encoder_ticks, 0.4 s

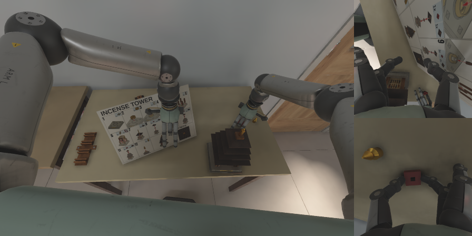R joints 81 27 -123 50 -55 16 -25, 637 -332 19, 0 0 -100, -83 55 0, 32, tips 0 -26 144, 23 88 141, 0 24 146, -23 87 141. L joints 99 19 -112 105 -69 3 0, 475 67 173, 0 0 -100, 100 8 0, 46, tips 0 33 145, 23 -101 131, 0 -31 147, -23 -100 131. Torso joints 807. Base. Camera 128 6 743, 57 5 -82, 9 -100 0
2969,2353,650,2620,1422,2227,1759,32,0,-26,144,23,88,141,0,24,146,-23,87,141,3175,2269,769,3247,1260,2083,2043,46,0,33,145,23,-101,131,0,-31,147,-23,-100,131,807,0,0,2048

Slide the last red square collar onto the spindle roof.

3075,2412,687,2766,1332,2195,1794,17,0,-21,143,23,84,142,0,17,145,-23,85,142,3176,2270,769,3248,1260,2083,2043,46,0,33,145,23,-103,128,0,-32,147,-23,-103,128,807,0,0,2048
